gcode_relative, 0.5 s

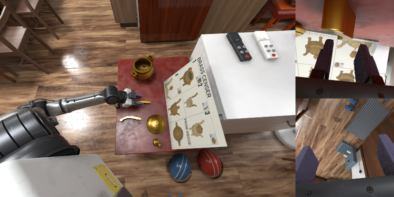R 305 -456 468, 0 0 -100, 0 -100 0, 94. L 365 262 51, 60 -51 -62, 65 76 0, 35. Base. Head 44 68. Camera 202 40 743, 27 26 -93, 69 -72 0

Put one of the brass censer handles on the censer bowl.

T2 G91 G1 X4.9 Y-5.7 Z-17.7 A-0.5 B0.2 C0.0 S31.5
